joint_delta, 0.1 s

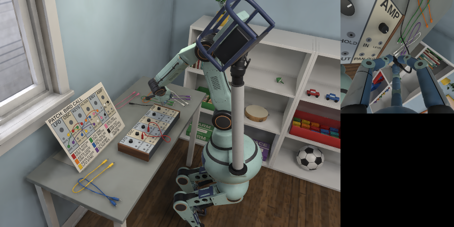R joints 10 4 128 -55 55 131, 296 -232 880, -16 -68 -71, -11 -70 70, 12, tips 0 -19 148, 11 3 147, -11 3 146. Torso joints 122. Base. Camera 166 1193 1787, 6 -81 -58, -99 -12 7

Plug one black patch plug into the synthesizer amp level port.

R498532511479483543488t500502499i484496492m516496491 B500500500
